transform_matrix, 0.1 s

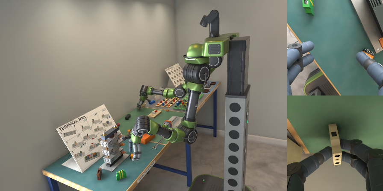R 810 -232 39, 50 3 -87, -5 100 0, 6, tips 0 -11 143, 12 12 145, -12 12 145. L 358 565 93, 20 12 -97, 80 -60 9, 68, tips 0 43 146, 12 -42 147, -12 -42 147. Base. Camera -293 1404 779, 51 -80 -31, -86 -51 -10
right matrix: -0.866 -0.048 0.498 0.810 -0.041 0.999 0.026 -0.232 -0.498 0.002 -0.867 0.039; gripper: 0.006; thumb: 0.000 -0.011 0.143; index: 0.012 0.012 0.145; middle: -0.012 0.012 0.145
left matrix: 0.569 0.797 0.200 0.358 0.793 -0.597 0.123 0.565 0.218 0.088 -0.972 0.093; gripper: 0.068; thumb: 0.000 0.043 0.146; index: 0.012 -0.042 0.147; middle: -0.012 -0.042 0.147
base: 0.000 0.000 0.000

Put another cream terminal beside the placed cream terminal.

right matrix: -0.866 -0.048 0.498 0.810 -0.041 0.999 0.025 -0.232 -0.499 0.002 -0.867 0.049; gripper: 0.000; thumb: 0.000 0.016 0.126; index: 0.012 -0.011 0.134; middle: -0.012 -0.010 0.134
left matrix: 0.569 0.797 0.200 0.358 0.793 -0.597 0.123 0.565 0.217 0.088 -0.972 0.093; gripper: 0.069; middle: -0.012 -0.043 0.147
